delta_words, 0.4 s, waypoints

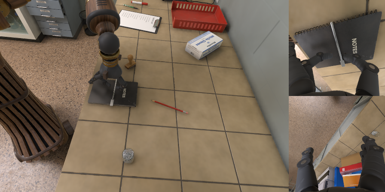R -345 262 9, 0 100 0, 79 0 61, 126, tips 0 -75 145, 23 74 147, 0 74 147, -23 74 147. L -102 597 471, -2 100 -6, 93 -1 -36, 25, tips 0 25 129, 23 -102 129, 0 -18 131, -23 -102 129. Camera 636, 6 81 58, 100 -8 0

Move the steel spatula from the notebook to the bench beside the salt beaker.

R right 1 L right 3 down 14 near 7 tipnear 2 ccw 15 tipleft 3 close 4t500497500i500500500m500503499r500500500
